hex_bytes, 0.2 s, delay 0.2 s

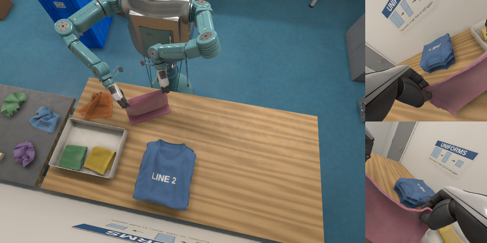R -325 992 499, 28 94 -16, 33 -26 -91, 0, tips 17 44 122, 22 55 125, 5 51 123. L -119 984 585, -4 100 -4, -39 2 92, 0, tips 16 -46 122, 21 -56 125, 3 -53 124. Base. Camera 1982, -1 93 37, 100 1 0

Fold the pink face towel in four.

7DD7188738557FF7FCFFF8008008008008008008008008007F08B58A877E7F77F4FFF800800800800800800800800800800800800
